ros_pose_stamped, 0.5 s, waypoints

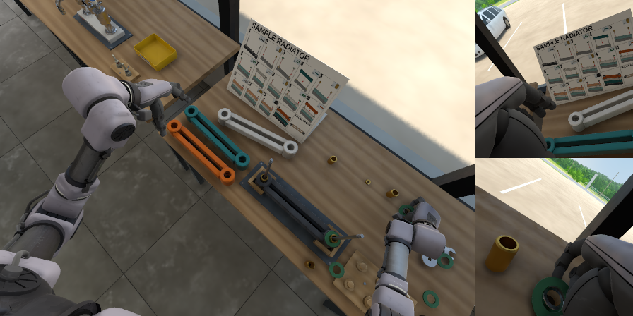R 571 -503 6, 19 -3 -98, 88 -45 19, 25, tips 15 18 109, 23 73 109, 5 43 72, -11 40 63, -27 38 57. L 450 311 336, 0 -20 -98, -100 0 0, 96, tips 15 12 123, 26 -105 124, 5 -106 125, -16 -106 122, -40 -102 103. Base. Head 23 69. Camera 211 22 869, 33 14 -93, 40 -92 0
right_pose: {position: {x: 0.5714, y: -0.5025, z: 0.0057}, orientation: {x: 0.847, y: 0.523, z: 0.074, w: 0.065}}
right_gripper: {position: 0.0251}
right_thumb: {thumb_x: 0.0149, thumb_y: 0.0182, thumb_z: 0.1087}
right_index: {index_x: 0.0233, index_y: 0.0732, index_z: 0.1090}
right_middle: {middle_x: 0.0050, middle_y: 0.0434, middle_z: 0.0716}
right_ring: {ring_x: -0.0114, ring_y: 0.0403, ring_z: 0.0631}
right_little: {little_x: -0.0271, little_y: 0.0378, little_z: 0.0567}
left_pose: {position: {x: 0.4498, y: 0.3107, z: 0.3357}, orientation: {x: 0.704, y: -0.703, z: 0.071, w: 0.069}}
left_gripper: {position: 0.0960}
left_thumb: {thumb_x: 0.0150, thumb_y: 0.0120, thumb_z: 0.1231}
left_index: {index_x: 0.0259, index_y: -0.1054, index_z: 0.1244}
left_middle: {middle_x: 0.0050, middle_y: -0.1062, middle_z: 0.1253}
left_ring: {ring_x: -0.0161, ring_y: -0.1063, ring_z: 0.1217}
left_little: {little_x: -0.0397, little_y: -0.1020, little_z: 0.1032}
base: {forward: 0.0000, left: 0.0000, turn_left: 0.000}
head: {pan: 0.407, tilt: 1.200}

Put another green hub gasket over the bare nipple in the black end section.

right_pose: {position: {x: 0.5699, y: -0.5057, z: 0.0559}, orientation: {x: 0.852, y: 0.514, z: 0.079, w: 0.058}}
right_gripper: {position: 0.0101}
right_thumb: {thumb_x: 0.0163, thumb_y: 0.0257, thumb_z: 0.1071}
right_index: {index_x: 0.0223, index_y: 0.0664, index_z: 0.1073}
right_middle: {middle_x: 0.0050, middle_y: 0.0435, middle_z: 0.0667}
right_ring: {ring_x: -0.0114, ring_y: 0.0403, ring_z: 0.0584}
right_little: {little_x: -0.0272, little_y: 0.0378, little_z: 0.0537}
